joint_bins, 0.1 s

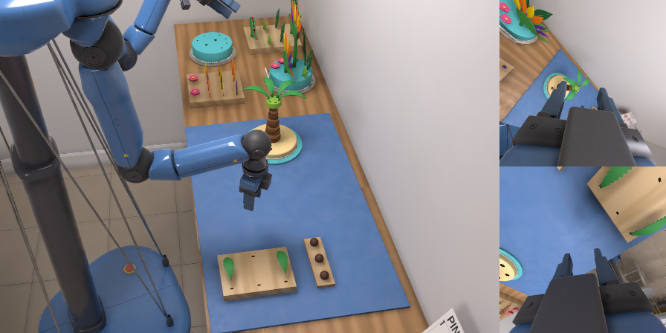R joints 22 0 107 6 -109 26, 406 -325 979, -1 10 -99, -72 -69 -7, 43. L joints 15 16 127 37 -99 28, 574 212 1268, 67 -44 -60, 10 -75 65, 60. Torso joints 842. Base. Camera -82 -1389 2193, 30 67 -68, 91 -41 0

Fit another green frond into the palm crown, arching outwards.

142 122 130 127 133 145 117 128 128 128 128 128 128 162 128 128 128 128
